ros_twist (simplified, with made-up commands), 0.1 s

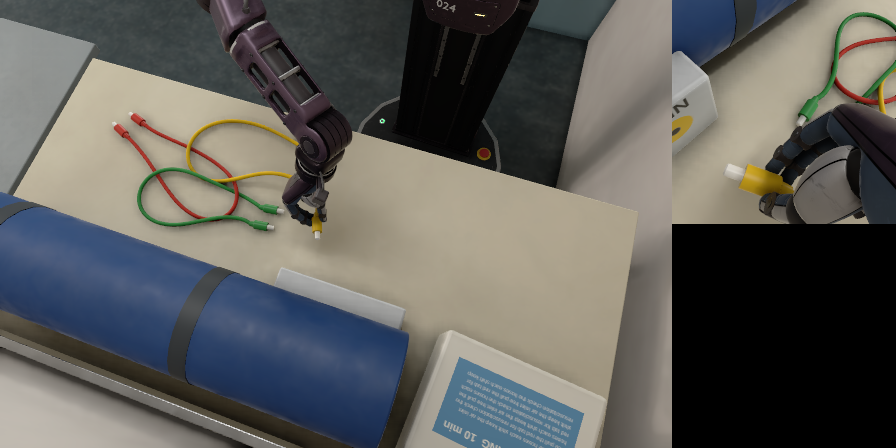R 539 -121 104, 18 45 -87, 25 -88 -40, 11, tips 12 28 104, 20 52 105, 6 51 106, -9 36 47, -18 35 43. Base. Camera 760 49 898, -27 -16 -95, -37 93 -5

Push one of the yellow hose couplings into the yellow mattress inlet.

twist: {linear: {x: 0.059, y: 0.048, z: -0.035}, angular: {x: 0.31, y: 0.03, z: -0.88}}
gripper: {position: 0.000}
thumb: {thumb_x: 0.000, thumb_y: 0.000, thumb_z: 0.000}
index: {index_x: 0.000, index_y: 0.000, index_z: 0.000}
middle: {middle_x: 0.000, middle_y: 0.000, middle_z: 0.000}
ring: {ring_x: 0.000, ring_y: 0.000, ring_z: 0.000}
little: {little_x: 0.000, little_y: 0.000, little_z: 0.000}
cmd_vel: {linear: {x: 0.000, y: 0.000}, angular: {z: 0.00}}
